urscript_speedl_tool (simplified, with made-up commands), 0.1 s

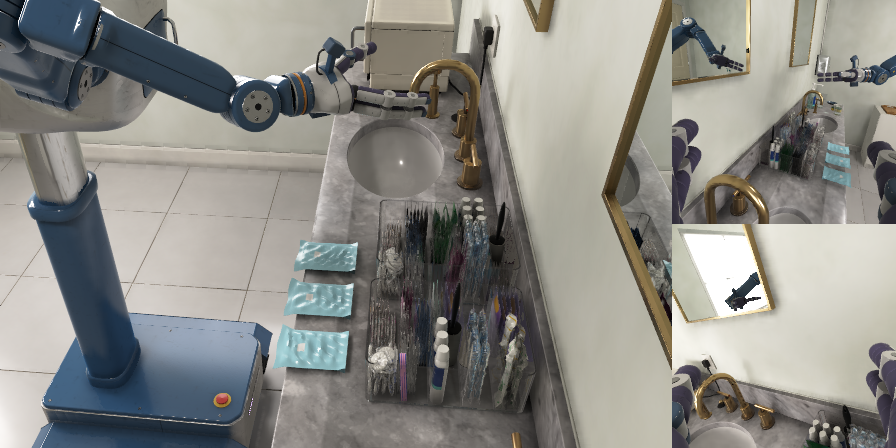R 84 422 895, 87 7 49, 47 22 -86, 126, tips 0 -75 146, 12 74 147, -12 74 147. L 127 423 1472, 24 6 -97, -97 -3 -24, 126, tips 0 75 145, 12 -74 147, -12 -74 147. Camera 845, 0 62 79, 100 0 0

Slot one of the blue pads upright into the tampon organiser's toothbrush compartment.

right: speedl(in_tool([-0.065, -0.027, -0.002, 0.11, -0.28, -0.08]), a=5)
right: rq_move(0)
right: set_thumb([0.000, 0.000, 0.000])
right: set_index([0.000, 0.000, 0.000])
right: set_middle([0.000, 0.000, 0.000])
left: speedl(in_tool([0.001, -0.003, -0.003, 0.00, 0.00, 0.00]), a=5)
left: rq_move(0)
left: set_thumb([0.000, 0.000, 0.000])
left: set_index([0.000, 0.000, 0.000])
left: set_middle([0.000, 0.000, 0.000])
